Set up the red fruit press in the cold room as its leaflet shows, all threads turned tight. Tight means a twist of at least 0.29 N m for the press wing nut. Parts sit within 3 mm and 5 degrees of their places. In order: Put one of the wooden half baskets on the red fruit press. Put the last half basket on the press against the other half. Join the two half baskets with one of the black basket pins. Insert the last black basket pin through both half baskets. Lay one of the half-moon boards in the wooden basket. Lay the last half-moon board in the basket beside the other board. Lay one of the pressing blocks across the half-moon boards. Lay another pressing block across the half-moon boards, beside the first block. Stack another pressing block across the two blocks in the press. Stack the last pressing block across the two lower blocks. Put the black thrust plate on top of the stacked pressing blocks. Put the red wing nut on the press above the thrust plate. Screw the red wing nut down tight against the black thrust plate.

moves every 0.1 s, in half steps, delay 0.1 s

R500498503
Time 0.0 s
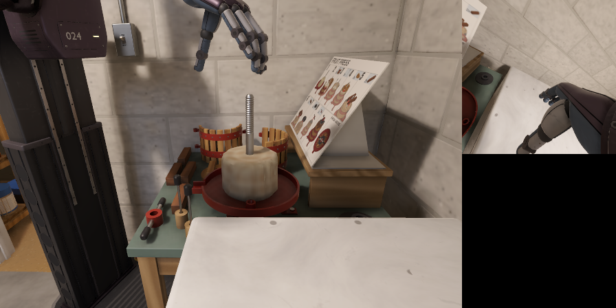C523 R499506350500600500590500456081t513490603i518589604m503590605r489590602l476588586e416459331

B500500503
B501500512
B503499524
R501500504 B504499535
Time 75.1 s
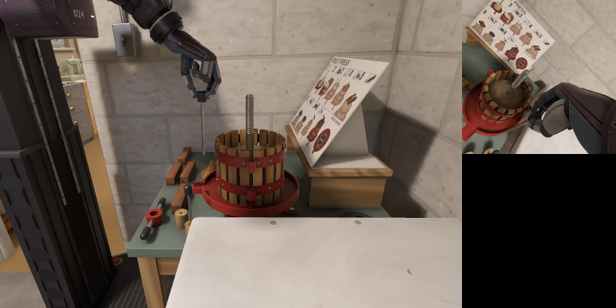C523 R490518382500600500600500494010t513527604i521548605m505551605r492536547l482535543e430454330

R588456475499532498500e542478525
R583472476499530498500e545488529
R569496481499526498500e542496529
R544526489499516498500
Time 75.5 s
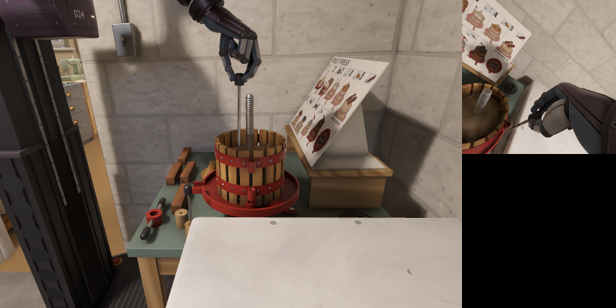C523 R508512377500600500596500472010t513527604i521548605m505551605r492536547l482535543e439450336

R515546497
R500534500499502498500
hold
R497500502
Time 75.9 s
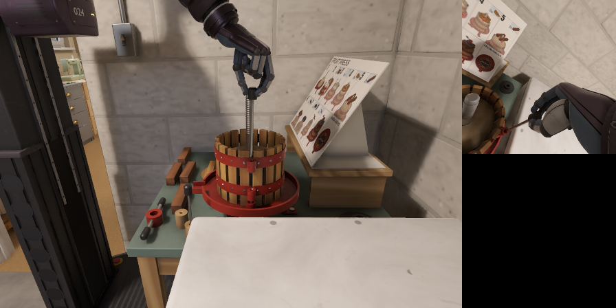C523 R510519376501600500595499469010t513527604i521548605m505551605r492536547l482535543e441453338

hold
hold
R498508504502498499500
R497516507
R497520507
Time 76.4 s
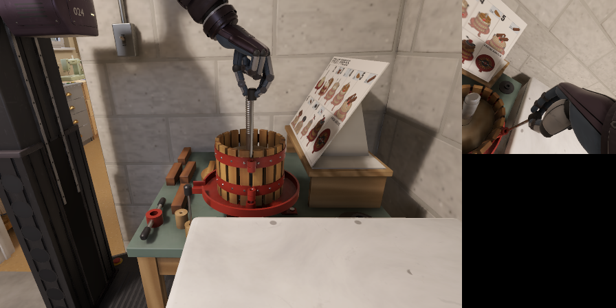C523 R510520377501600500595499470010t513527604i521548605m505551605r492536547l482535543e441454338

R498520504499500498500
R500512503
hold
hold
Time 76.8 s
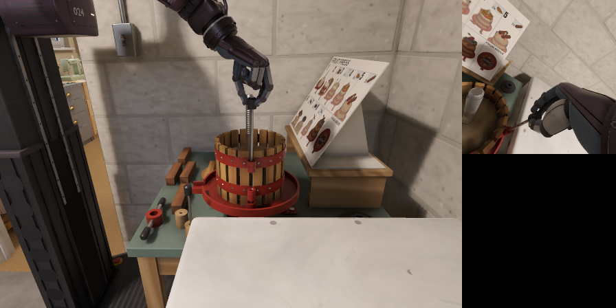C523 R510524377502600500595498470010t513527604i521548605m505551605r492536547l482535543e442456339

hold
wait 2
R496516501502500499500
R496536501
R496550501
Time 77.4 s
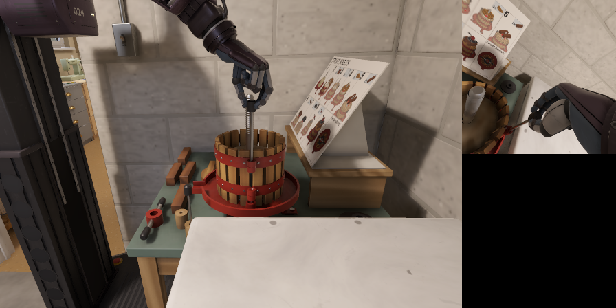C523 R509527377502600501595498470010t513527604i521548605m505551605r492536547l482535543e442458339

R498552504
R498552504
R498546504e507520510
R498542501e507518510
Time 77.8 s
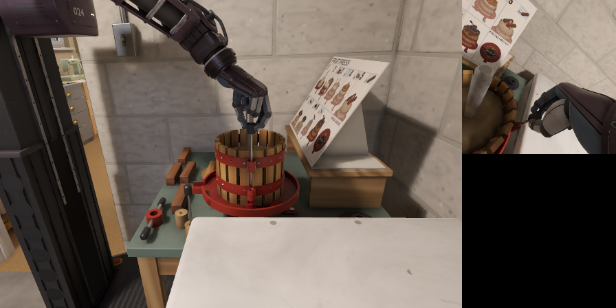C523 R509540377502600501595498470010t513527604i521548605m505551605r492536547l482535543e443464341

R498538501e507518510
R497540502
R500538503
R500534503
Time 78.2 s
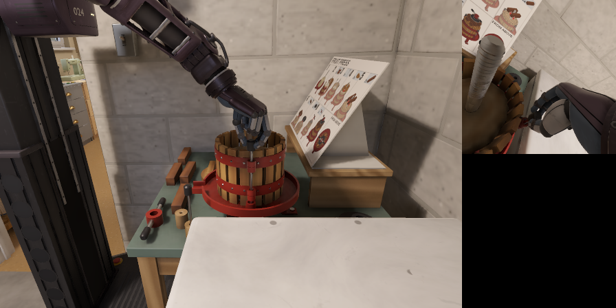C523 R509547377502600501595498470010t513527604i521548605m505551605r492536547l482535543e445468343

R500530503
R497516502
R497504502
hold
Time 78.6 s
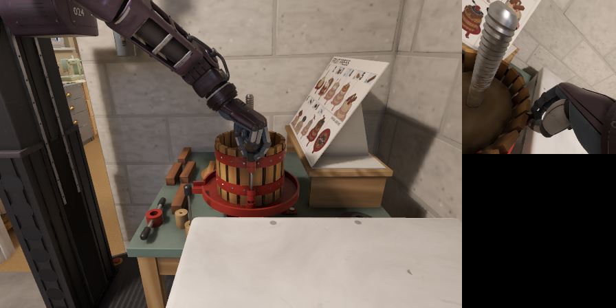C523 R509551377502600501595498470010t513527604i521548605m505551605r492536547l482535543e445471344

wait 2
R498500501t500505499i499498499m500497498
Rt500499500i500500501m500499500
Rt500498500i500502500m500502500
Rt500496500i500504500m500504500
Rt500495500i500509499m500507500r500500501l500500501
Rt500495500r500499504l501498502
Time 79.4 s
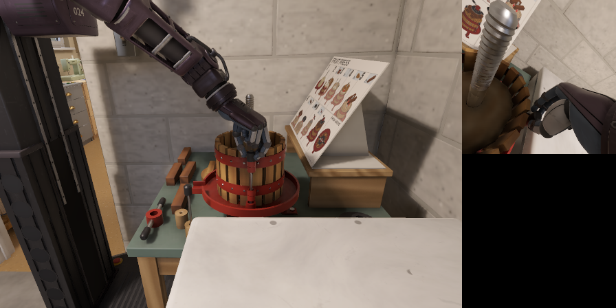C523 R509552377502600501595498470016t512524604i520551605m505554605r492536547l481535543e445471344

Rt500498500i500505500m500503500r500499503l501499504
Rr500498505l500499503
Rr500500503l500500502
Rr500500503l500500503
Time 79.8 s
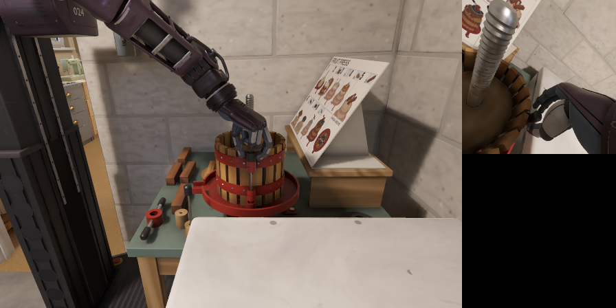C523 R509552377502600501595498470025t512521604i521558605m505558605r492534552l482533547e445471344

Rr500500502
Ri499500500
Rr500500501l500500501
R500488503t500497500i500503500m500503500r500500501
R498468501i500503500
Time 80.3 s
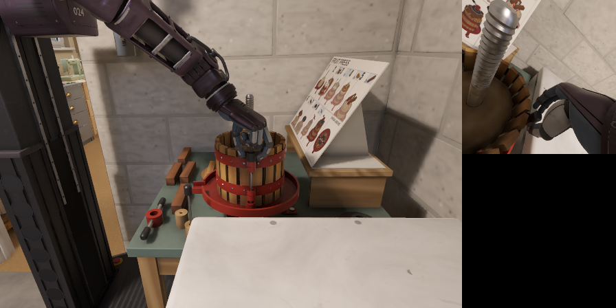C523 R509551377502600501595498470025t512521604i520558605m505558605r492534554l482533549e445471344

R482458503500498500500l501500501
R455462502500494500500
R426478503500490500500e458482461
R403492502498488501500e446490457
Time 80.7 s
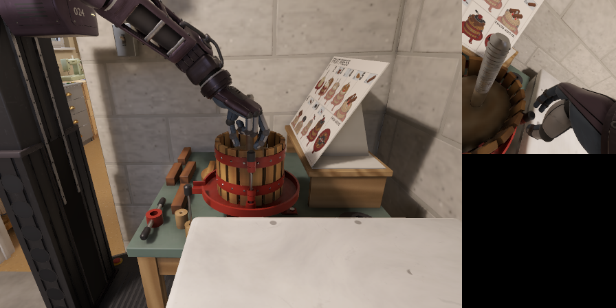C523 R503544377502600501596498473030t512518604i520561605m505561605r492534555l482533550e439466338

R393502504500486503500e441498461
R389508505500486503500e438500463
R405526503500488503500e451510476
R436558503500492503500e475526493
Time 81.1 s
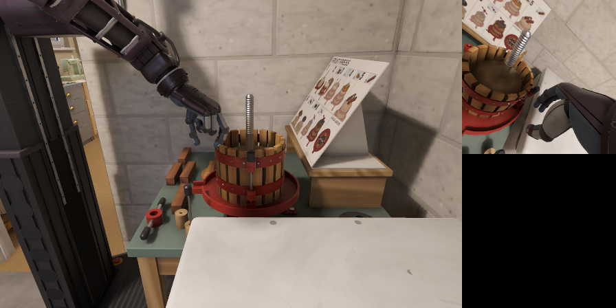C523 R481545377501600500598499482030t512518604i520561605m505561605r492534555l482533550e427467331

R465580502501494502500e497540510
R485582503e510542518
R495560503
R500528503
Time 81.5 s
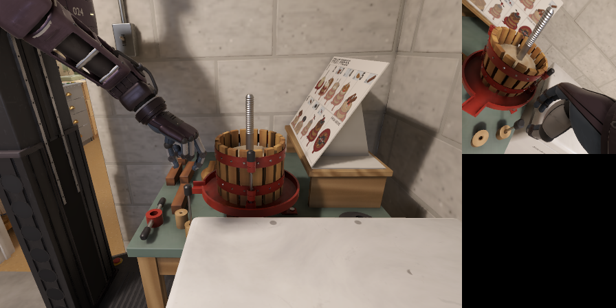C523 R474561378500600501599500486031t512518604i520561605m505561605r492534555l482533550e428475333

hold
hold
hold
hold
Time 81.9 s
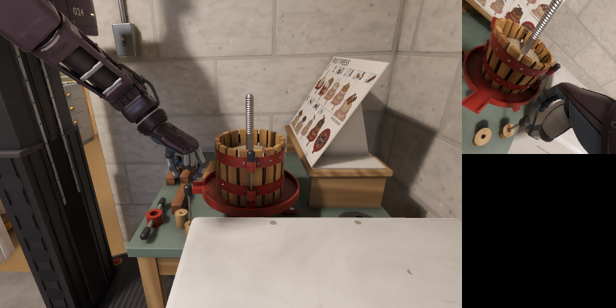C523 R474563378500600501599500485031t512518604i520561605m505561605r492534555l482533550e428475334

R500518503497500500500
R500536503
R500540503
R498534501498500501500
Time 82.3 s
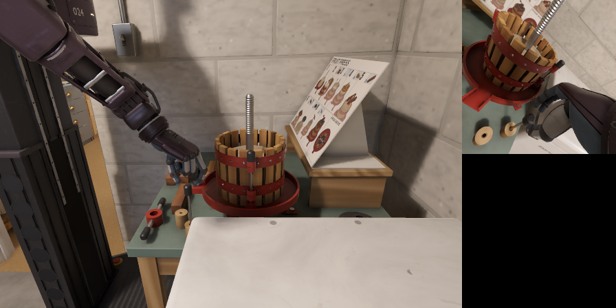C523 R474569378500600500599500485031t512518604i520561605m505561605r492534555l482533550e429479336

R497520502
hold
R500500503
hold
Rt500505500i500495500m500495500
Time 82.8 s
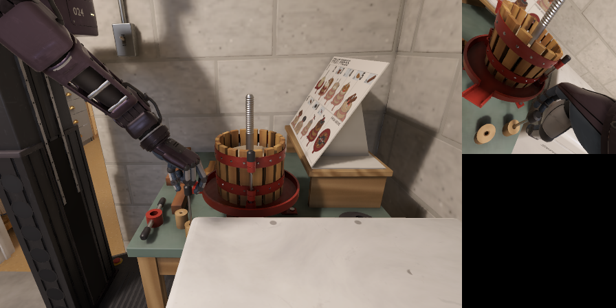C523 R474571378500600499599500485031t512518604i520561605m505561605r492534555l482533550e430481337

hold
Rt500505500i500495500m500495500
Rt500504500i500495500m500495500
Rt500504500i500495500m500495500
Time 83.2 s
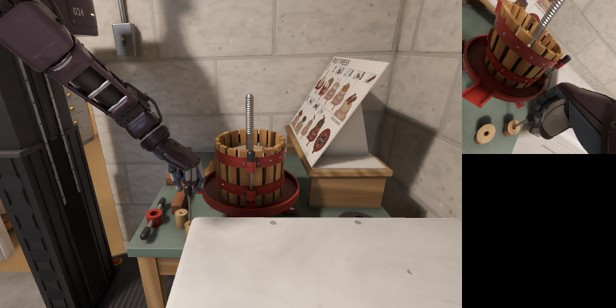C523 R474571378500600499599500485020t512523604i520555605m505555605r492534555l482533550e430481337

Ri500495500m500495500
Rt500503500i500495500m500495500
Rt501500500i500499500m500499500
Rt501505499i500498499m500498499l500500499
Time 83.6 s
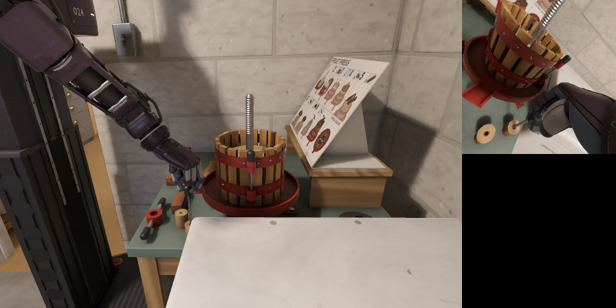C523 R474571378500600499599500485013t512525605i520551606m505551606r492534555l482533550e430481337

Rt501510497i499497498m500497498r500500497l500500498
R498496501t501511497m500496498
R500484503t500511497i499495499m500495498l500500498
R500468503t500509497r500500498l501500498
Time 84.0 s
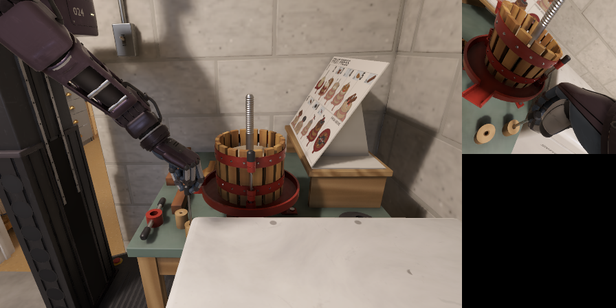C523 R474570378500600499599500485011t513527604i520551605m505551605r492534553l482533548e429480336

R500454503r500500498e494470485
R498448501r500500498l500500498e493466483
R500454503e492472486
R500466503i499495498r500500498l500500498e493482490
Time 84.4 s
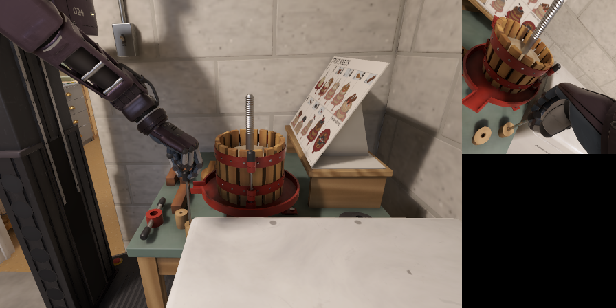C523 R474560378500600499599500486011t513527604i520550605m505551605r492534550l482533546e428474333

R501480502
hold
Rr500501498l500501499
hold
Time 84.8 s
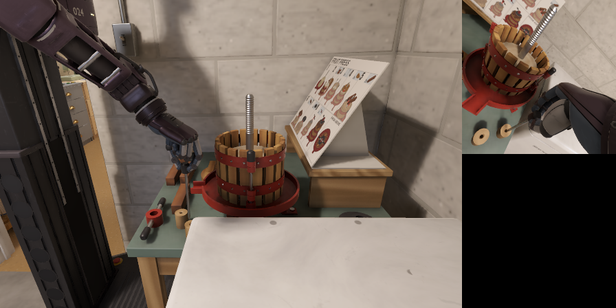C523 R474558378500600499599500485011t512526604i520550605m505551605r492535548l482534544e428473333

hold
R500460503
R500418503r499501499l500501499
R501398504
R503396508500498500500e479448481
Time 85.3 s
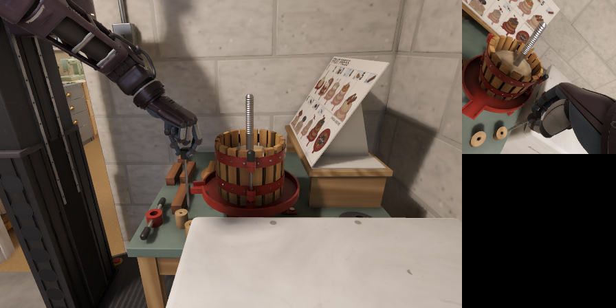C523 R474544378500600499599500485011t512526604i520550605m505551605r491536547l482535543e424466329

R507396510e485448486
R510396515500498500500
R515400521500496500500
R522404531500494500500
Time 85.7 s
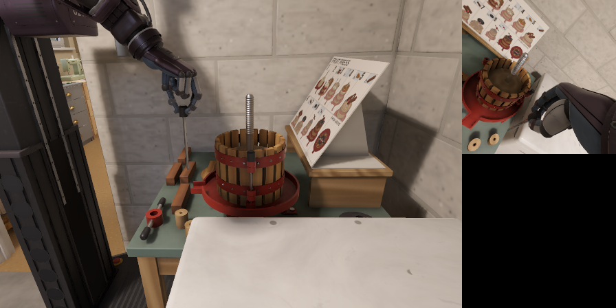C523 R477519381501600499599499488011t512526604i520550605m505551605r491536547l482535543e422457327

R533422548500490500500
R548446564500488500500
R558474576500484500500e579478547
R563498583500482500500
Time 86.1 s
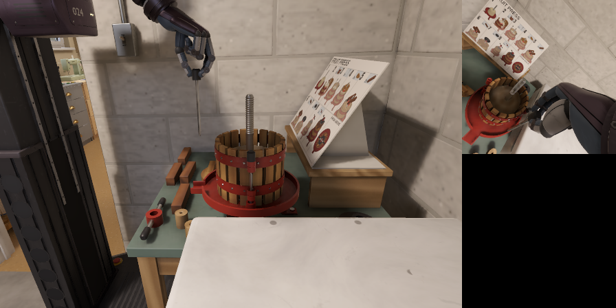C523 R486510393501600500600499497011t512526604i520550605m505551605r491536547l482535543e435451333

R561508584500484500500
R561510587502484499500
R561510587502482499500
R562510586502482499500
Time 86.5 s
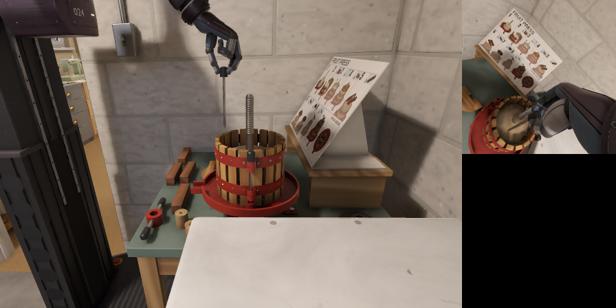C523 R501512413500600500599500511011t512526604i520550605m505551605r491536547l482535543e451452347

R561510584502482499500e556504573
R558512579502484499500e548506572
R542524556500488497500e532514553
R522534531
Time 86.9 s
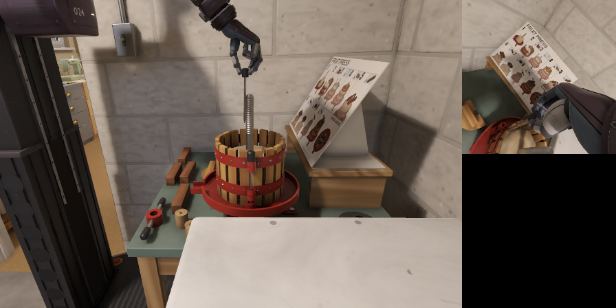C523 R512516427500600500598500521011t512526604i520550605m505551605r491536547l482535543e461453361

R505524511
hold
hold
R498500501
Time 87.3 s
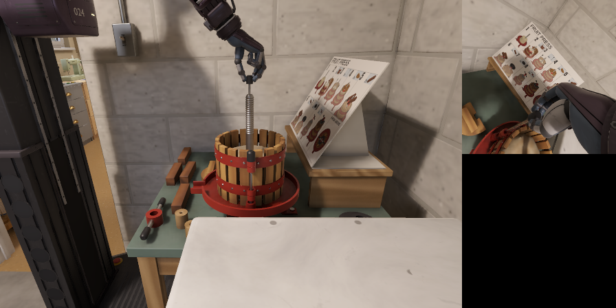C523 R512518428501600501598499521011t512526604i520550605m505551605r491536547l482535543e462456363

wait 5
R497498502
hold
hold
R494506502500498500500
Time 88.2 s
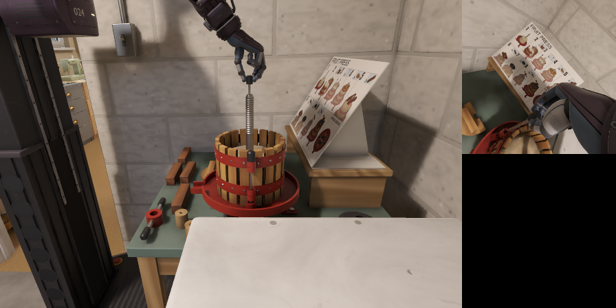C523 R512518428501600501598499521011t512526604i520550605m505551605r491536547l482535543e462456363

R494512502
R494516502
R497516502
R498514504
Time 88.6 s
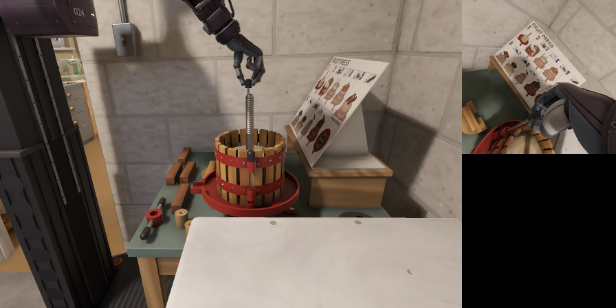C523 R511522427501600501598499522011t512526604i520550605m505551605r491536547l482535543e461458362

R498514504
R497508502
hold
R498498501
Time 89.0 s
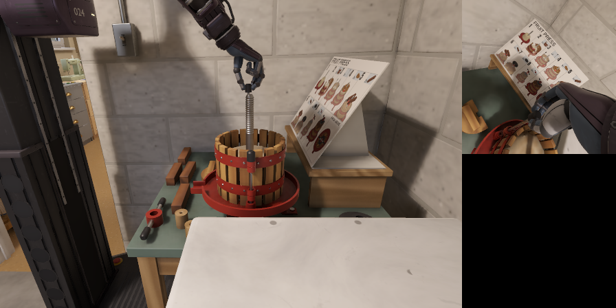C523 R511524428501600501598499522011t512526604i520550605m505551605r491536547l482535543e461459363

hold
hold
R500516503501500502500
R501536502
R500548500
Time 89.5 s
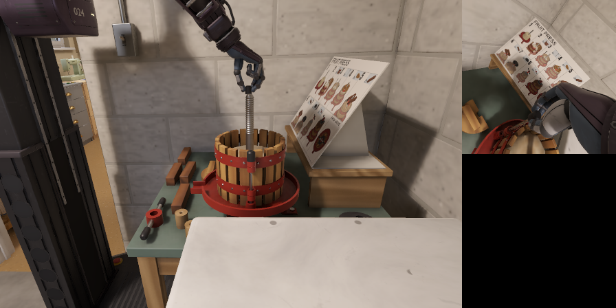C523 R512528427500600501598500522011t512526604i520550605m505551605r491536547l482535543e461462363

R498552501
R497552502e501526512
R498548504
R498542504
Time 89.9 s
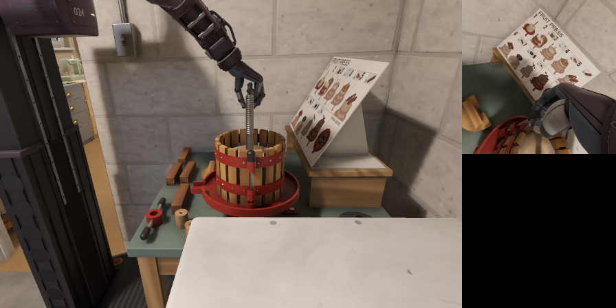C523 R512538428500600501598500522011t512526604i520550605m505551605r491536547l482535543e461468365

R498540501
R498538501
R497538502
R498534504
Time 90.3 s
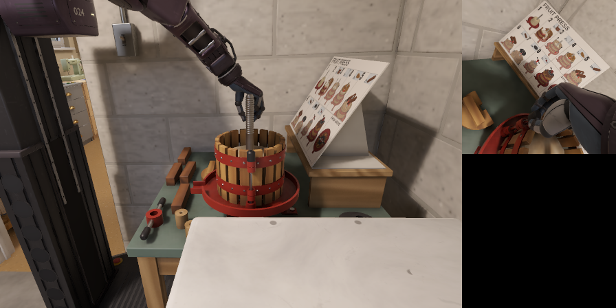C523 R512547427500600501598500522011t512526604i520550605m505551605r491536547l482535543e461474367

R500530503
R498518501
hold
hold
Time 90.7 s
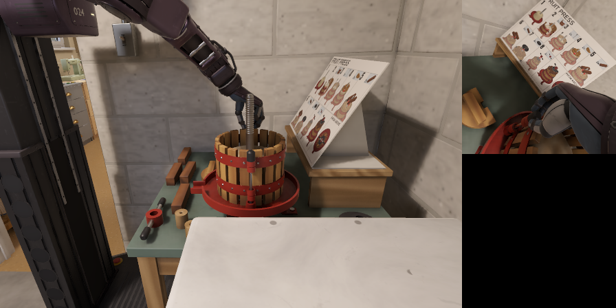C523 R512552427500600502598500522011t512526604i520550605m505551605r491536547l482535543e460477368

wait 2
R498498504498500501500t501505499i500498500m500497499
Rt500501500i500499500m500499500
Rt500498500i500502500m500502500
Rt500496500i500504500m500504500
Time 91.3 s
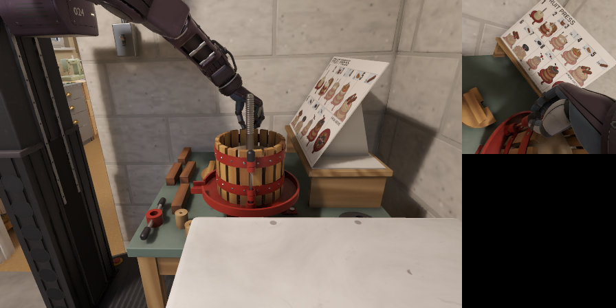C523 R512551428499600501598500522013t512525604i520550605m505551605r491536547l482535543e460476369

Rt500496500i500505500m500505500
hold
Rt500499500i500504500m500504500r500500503l501498502
Rm500502500r500499503l500499502
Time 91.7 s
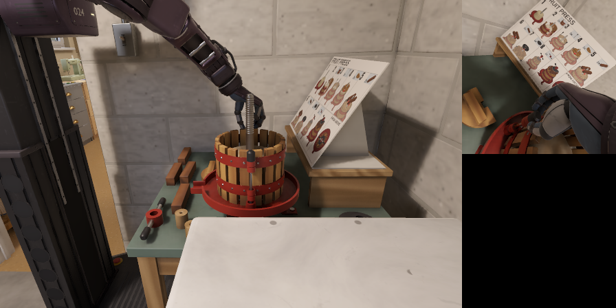C523 R512551428499600501598500522022t512521604i520556605m505556605r491536547l482535543e460476369

Rr500498506l500498505
Rr500500504l500499504
Rr500500503l500500502
Rr500500502l501500501
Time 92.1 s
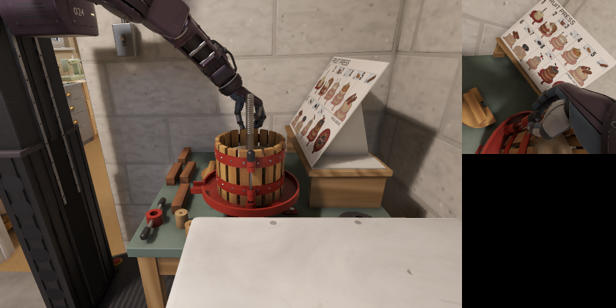C523 R512551428499600501598500522023t512522604i520557605m505557605r491534553l482533548e460476369

Rr500500502l501500501
Rt500499500
Rr500500501l500500501
R498488501t500495500i500505500m500505500l500500501
R498470501r500499501l500500501
R492450506500502500500e508464490
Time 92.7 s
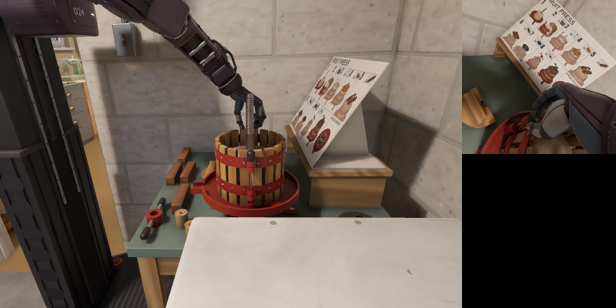C523 R512550427499600501598501522028t512519604i520560605m505559605r491534555l482533549e460475368

R482436513500504503500
R464460525497510510500
R441510541497516517500
R426548552497518519500
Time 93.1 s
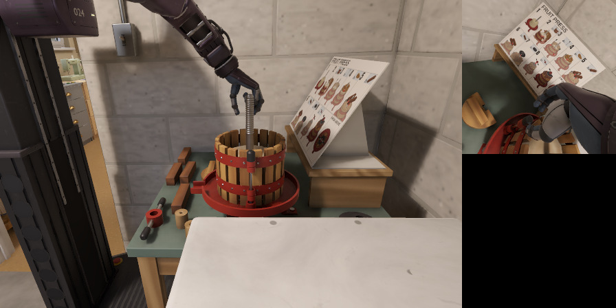C523 R504542432493600500599507515033t512517604i520562605m505562605r491534556l482533550e462471369

R422562552497518519500
R424562551498518518500e501548553
R425564550499518520500e497548556
R438572541500516517500e490552549
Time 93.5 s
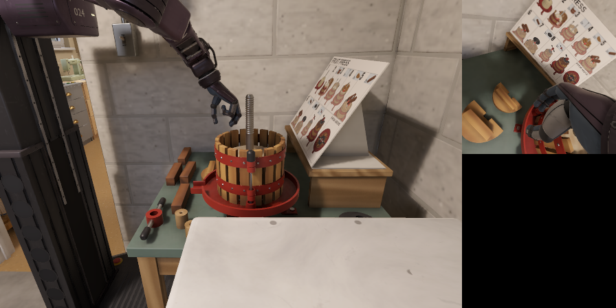C523 R490554442481598501598519503033t512517604i520562605m505562605r491534556l482533550e462482380

R457584530500512510500e483558541
R474592518499506506500e478558538
R484594511501502504500e474554536
R490592507501502502500e472550534
